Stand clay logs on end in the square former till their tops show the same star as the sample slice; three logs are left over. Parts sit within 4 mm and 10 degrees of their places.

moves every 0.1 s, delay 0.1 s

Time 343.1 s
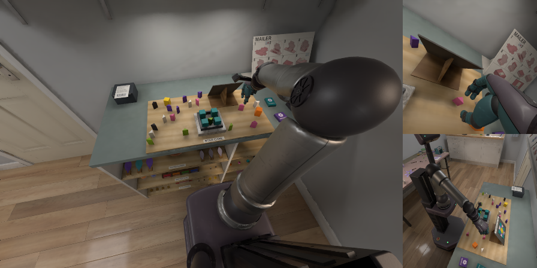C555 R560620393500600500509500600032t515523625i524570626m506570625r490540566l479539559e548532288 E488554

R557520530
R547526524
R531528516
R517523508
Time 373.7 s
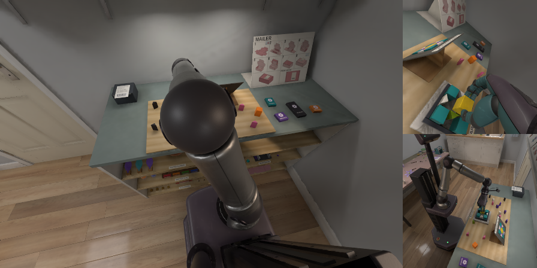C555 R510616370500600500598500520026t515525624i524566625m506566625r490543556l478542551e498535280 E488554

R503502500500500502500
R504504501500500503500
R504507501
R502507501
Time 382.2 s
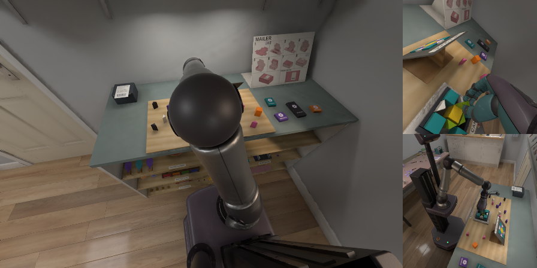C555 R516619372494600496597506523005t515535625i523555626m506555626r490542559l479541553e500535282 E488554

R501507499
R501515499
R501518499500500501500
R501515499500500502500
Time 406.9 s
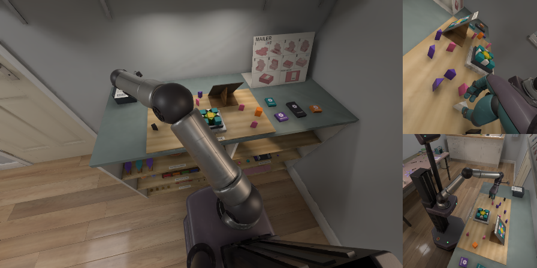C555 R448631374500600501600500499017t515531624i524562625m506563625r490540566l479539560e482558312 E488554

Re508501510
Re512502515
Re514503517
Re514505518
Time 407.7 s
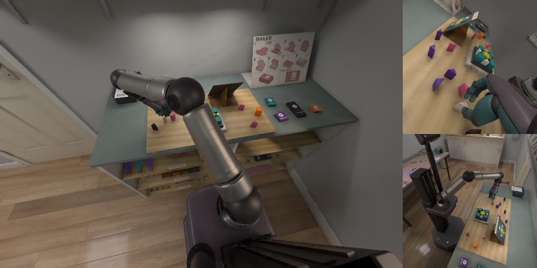C555 R448632374500600501600500500013t515532624i524560626m506561625r490540566l479539560e490560321 E488554

R502512500t500504500i500494500m500495500
Rt500503500i500494500m500495500
Rt500503500i500494500m500495500
Rt500502499i499499499m500499499r500500499
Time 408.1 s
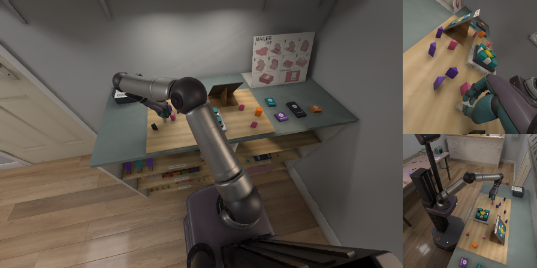C555 R448635374500600501600500500005t515535624i524554626m506555626r490540566l479539560e491561322 E488554

Rt501506498i499499498r500500497l500500498
R500501499499500500500l500500497
Rt501505499m500498499r500500497
R501500499t500503499i499497499r500500497l501500497
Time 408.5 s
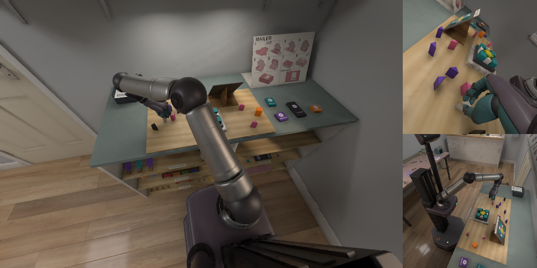C555 R448635374500600500600500499005t515536624i524555625m506557625r490540563l479539557e490562323 E488554

R501493499
R502484499500498500500r500501498l500501498
R508468497500490500500
R518455495501480499500
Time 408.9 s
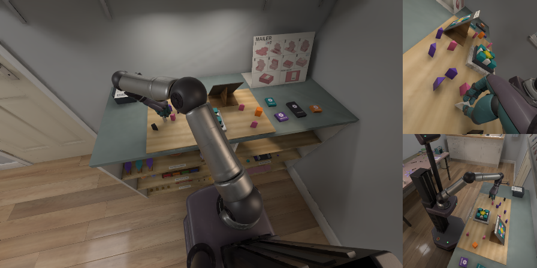C555 R449631374500600500600500503005t515535624i523555625m506556625r490541560l479540554e492560321 E488554

R532453491501469499500t501505499r499501498l500501499
R543460488501462498500e553447461
R550471487501458498500
R552481486501456498500
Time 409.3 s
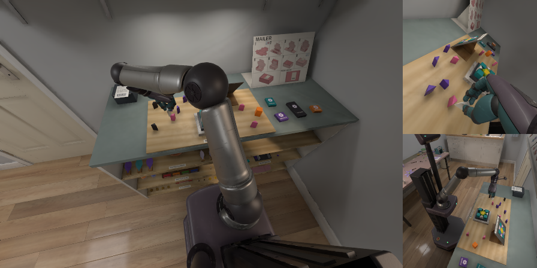C555 R461617371501600501591498540005t515536624i523555625m506556625r490542559l478541553e507543309 E488554

R552488485501456498500
R552493485502456498500
R552496485502456498500
R552498485502456498500
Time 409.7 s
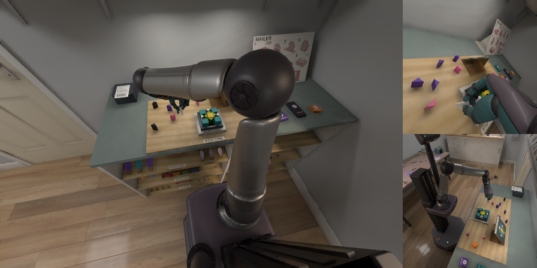C555 R477615367502600503560496580005t515536624i523555625m506556625r490542559l478541553e524531288 E488554

R551500485502457499500
R550500485502460499500
R549500486502463500500
R546499488502468500500
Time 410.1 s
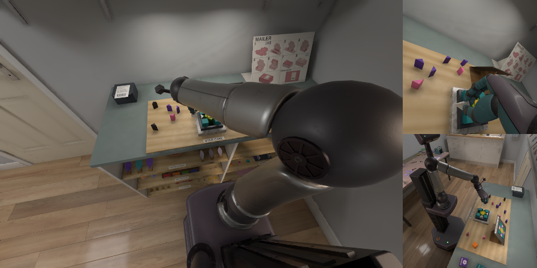C555 R494615363501600505517495598005t515536624i523555625m506556625r490542559l478541553e531528262 E488554

R544499490503472500500
R541499491503476500500
R536501492503480500500
R530503494502485500500
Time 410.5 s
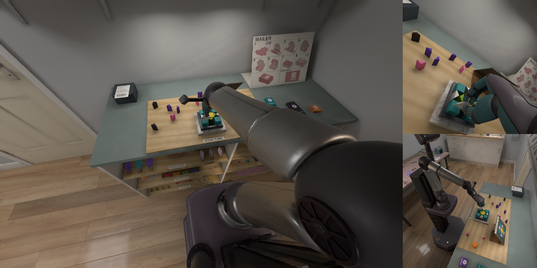C555 R507615360499600507488493599005t515536624i523555625m506556625r490542559l478541553e532530250 E488554

R520504496501491500500
hold
hold
Rt500504499i500498500
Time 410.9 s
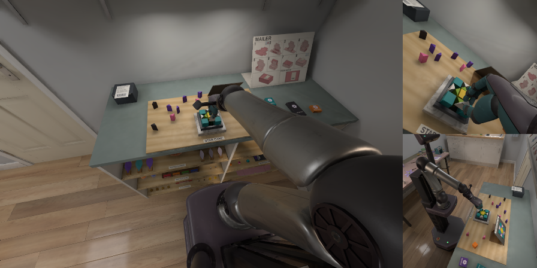C555 R512616359498600508481492598005t515536624i523555625m506556625r490542559l478541553e534530249 E488554

hold
hold
R500501501497499498500
R500504502494498496500
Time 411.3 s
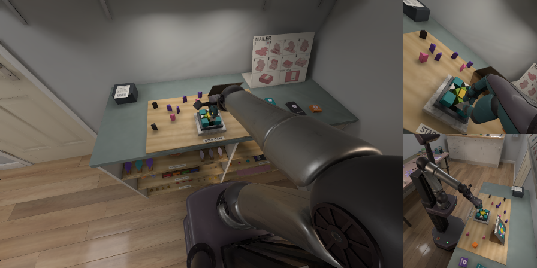C555 R512616359499600507480493598005t515536624i524555626m506556625r490542559l478541553e534530250 E488554

R500509502494498497500
R501514501
R501517502
R500519502
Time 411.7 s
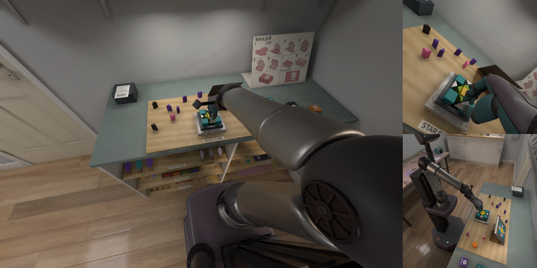C555 R512620359501600502479498598005t515536624i524555626m506556625r490542559l478541553e533529254 E488554

R500520502
R500519501
R501514500
R501509500
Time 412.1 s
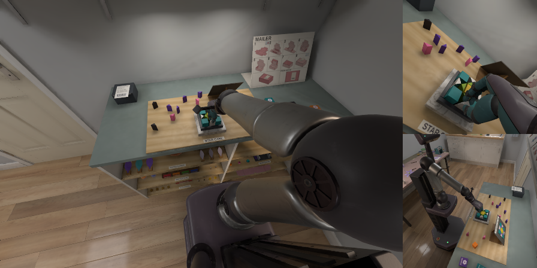C555 R512626360501600502479498598005t515536624i524555626m506556625r490542559l478541553e532528259 E488554

hold
R500502499
hold
hold
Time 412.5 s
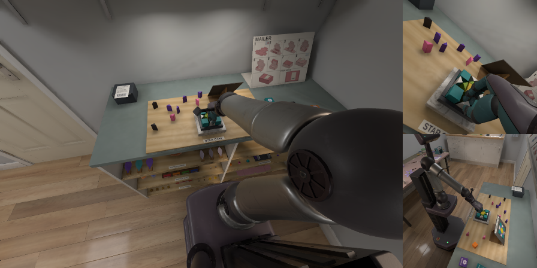C555 R512628360501600502479498598005t515536624i524555626m506556625r490542559l478541553e532528259 E488554

hold
Ri500499499m500499500
Rt500501500i500499500
Rt500499500i500501500m500501500
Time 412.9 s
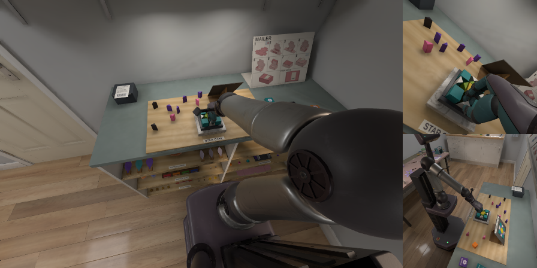C555 R512628360501600502479498598005t515535624i524555626m506556625r490542559l478541553e532528259 E488554

R501497500t500498500i500502500m500502500
R501494500
R501490500i500503500r500500501l500500501
R501488499t500501500i500503500r500498503l500500502
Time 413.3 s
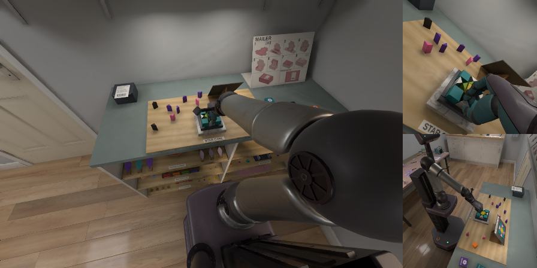C555 R512626360501600502478498598009t515534624i524557626m506558625r490542559l478541553e532529258 E488554

Rr500499505l500500503
Rm500501500r500499505l500500502
Rr500501503l500500502
R500499500r500500502
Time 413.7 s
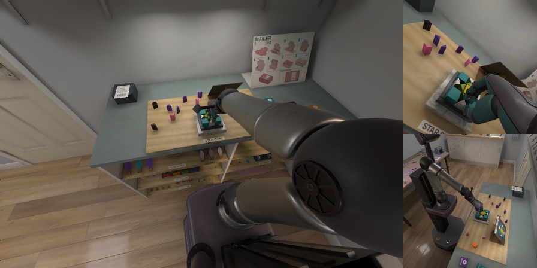C555 R512624360501600502478498598010t515535624i524559626m506559625r490541565l478541557e533529257 E488554

hold
Rl501500501
R499498505500501500500t500493500i500507500m500507500r500500501
R496496513500505500500
R492496524500511500500t500494500l500499501
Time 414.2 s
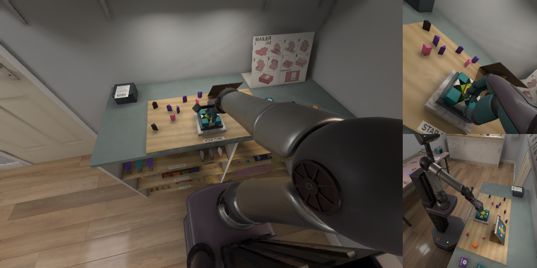C555 R511623361501600502480498598020t515530624i524565626m506565625r490540566l478541558e532529258 E488554

R488497533499517500500
R484498540499522500500
R482498547500529501500
R479498554500536501500l501499501
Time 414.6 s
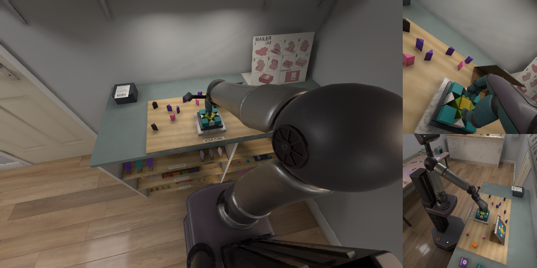C555 R507623373502600500503500600024t515527624i524566626m506566625r490540566l478540559e529528271 E488554

R478499559501542501500
R477501562501546500500
R476506562501546500500e455527574
R476512562501544500500
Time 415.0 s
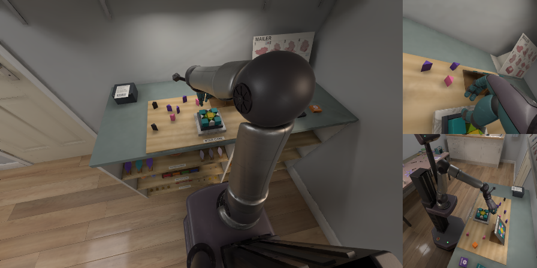C555 R499623393501600499550501587024t515527624i524566626m506566625r490540566l479539560e519533295 E488554

R479519553501536500500
R485524537501526500500
R492522520501516501500
hold
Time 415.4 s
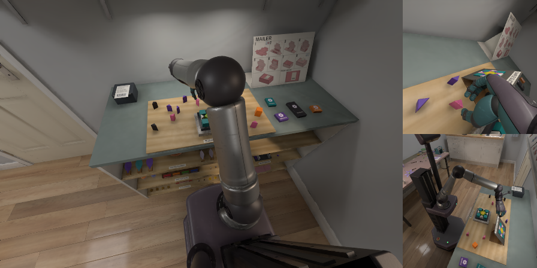C555 R493630407500600499576500565024t515527624i524566626m506566625r490540566l479539560e507545312 E488554

hold
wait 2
R501500499
R501501499t500504500i500494500m500495500
R501507499
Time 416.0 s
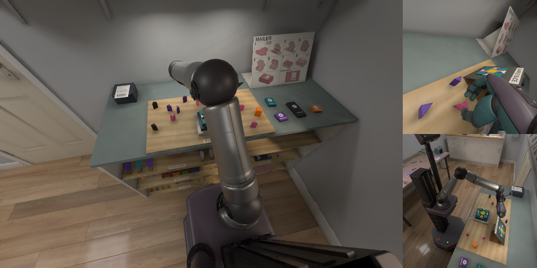C555 R493632408500600500578501563024t515527624i524566626m506566625r490540566l479539560e506546313 E488554

R502512499t500504500i499494500m500495500
R502511500t500504500i499494500m500495500
R501506500501500500500i500494500m500495500
Rt500504500i500493499m500494499
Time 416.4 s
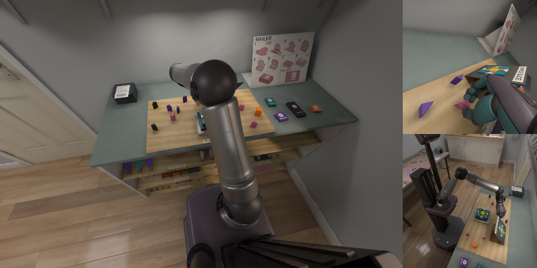C555 R493635408500600499578501563011t515533624i523558626m506559626r490540566l479539560e505547314 E488554

R501500499t500504500i500494499m500494499
Rt500503499i500498499m500499499
Rt501510496i499497498m499497498r500500498l500501498
Rt502516494i498494497m499494497r500500497l501500497
